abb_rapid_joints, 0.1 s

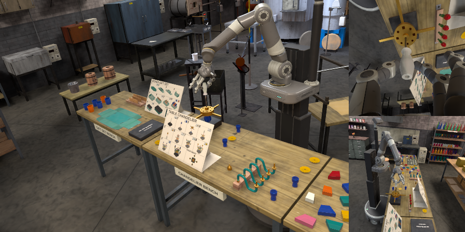R joints 10 14 -31 115 -19 50 -43, 429 -351 1200, 2 -27 -96, 100 -8 5, 27, tips 0 -26 175, 30 94 176, 0 24 177, -30 108 170. Torso joints 914. Base. Camera 1508 1206 1958, -40 -79 -46, -85 51 -14
MoveAbsJ [9.6,13.5,-31.1,115.0,-19.1,49.6,-43.3], vmax, fine, tool0;
g_MoveTo 27.4;
Set_thumb [0.0,-26.4,175.2];
Set_index [30.3,94.0,175.9];
Set_middle [0.0,24.3,177.4];
Set_ring [-30.3,107.8,170.4];
Set_torso [914.3];
Set_base [0.0,0.0,0.0];

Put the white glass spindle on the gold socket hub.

MoveAbsJ [9.7,13.9,-31.0,115.4,-18.7,48.7,-43.0], vmax, fine, tool0;
g_MoveTo 12.7;
Set_thumb [0.0,-3.6,166.1];
Set_index [30.3,94.1,175.8];
Set_middle [0.0,-10.9,160.6];
Set_ring [-30.3,108.5,170.1];
